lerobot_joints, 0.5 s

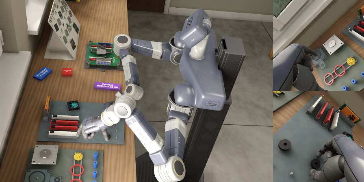R joints -4 88 -103 100 49 -84 104, 399 99 23, 0 0 -100, 99 13 0, 19, tips 15 23 125, 15 70 125, 6 43 74, -10 40 66, -21 39 60. L joints 80 84 -47 102 80 -98 15, 431 396 251, 1 0 -100, -100 0 -1, 72, tips 15 13 123, 15 -106 123, 6 -43 74, -10 -40 66, -21 -39 59. Torso joints 459. Base. Camera 298 1274 1293, -1 -75 -66, -99 -8 11
{"right_j1.pos": -3.8, "right_j2.pos": 88.3, "right_j3.pos": -103.2, "right_j4.pos": 100.5, "right_j5.pos": 48.8, "right_j6.pos": -84.4, "right_j7.pos": 103.7, "right_grip.pos": 20, "right_thumb_x.pos": 14.8, "right_thumb_y.pos": 23.0, "right_thumb_z.pos": 124.6, "right_index_x.pos": 15.2, "right_index_y.pos": 70.2, "right_index_z.pos": 125.3, "right_middle_x.pos": 6.0, "right_middle_y.pos": 43.5, "right_middle_z.pos": 74.2, "right_ring_x.pos": -9.7, "right_ring_y.pos": 40.4, "right_ring_z.pos": 66.0, "right_little_x.pos": -21.4, "right_little_y.pos": 39.3, "right_little_z.pos": 59.5, "left_j1.pos": 80.2, "left_j2.pos": 83.8, "left_j3.pos": -47.0, "left_j4.pos": 102.3, "left_j5.pos": 80.1, "left_j6.pos": -97.6, "left_j7.pos": 15.0, "left_grip.pos": 75, "left_thumb_x.pos": 15.1, "left_thumb_y.pos": 12.6, "left_thumb_z.pos": 122.8, "left_index_x.pos": 15.5, "left_index_y.pos": -105.6, "left_index_z.pos": 123.4, "left_middle_x.pos": 6.2, "left_middle_y.pos": -43.4, "left_middle_z.pos": 74.0, "left_ring_x.pos": -9.7, "left_ring_y.pos": -40.3, "left_ring_z.pos": 65.6, "left_little_x.pos": -21.4, "left_little_y.pos": -38.8, "left_little_z.pos": 59.3, "t1.pos": 459.3, "forward.pos": 0.0, "left.pos": 0.0, "turn_left.pos": 0.0}

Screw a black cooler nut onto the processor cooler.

{"right_j1.pos": -3.9, "right_j2.pos": 88.2, "right_j3.pos": -103.3, "right_j4.pos": 100.4, "right_j5.pos": 48.8, "right_j6.pos": -84.4, "right_j7.pos": 103.8, "right_grip.pos": 11, "right_thumb_x.pos": 15.6, "right_thumb_y.pos": 29.1, "right_thumb_z.pos": 124.6, "right_index_x.pos": 15.3, "right_index_y.pos": 64.9, "right_index_z.pos": 125.3, "right_middle_x.pos": 5.9, "right_middle_y.pos": 43.2, "right_middle_z.pos": 73.9, "right_ring_x.pos": -9.7, "right_ring_y.pos": 40.4, "right_ring_z.pos": 66.0, "right_little_x.pos": -21.2, "right_little_y.pos": 39.3, "right_little_z.pos": 59.6, "left_j1.pos": 80.2, "left_j2.pos": 83.8, "left_j3.pos": -47.0, "left_j4.pos": 102.3, "left_j5.pos": 80.1, "left_j6.pos": -97.6, "left_j7.pos": 15.0, "left_grip.pos": 75, "left_thumb_x.pos": 15.5, "left_thumb_y.pos": 12.4, "left_thumb_z.pos": 123.0, "left_index_x.pos": 15.4, "left_index_y.pos": -106.1, "left_index_z.pos": 123.5, "left_middle_x.pos": 6.3, "left_middle_y.pos": -43.4, "left_middle_z.pos": 74.1, "left_ring_x.pos": -9.7, "left_ring_y.pos": -40.3, "left_ring_z.pos": 65.7, "left_little_x.pos": -20.9, "left_little_y.pos": -38.9, "left_little_z.pos": 58.5, "t1.pos": 459.3, "forward.pos": 0.0, "left.pos": -0.2, "turn_left.pos": 0.0}
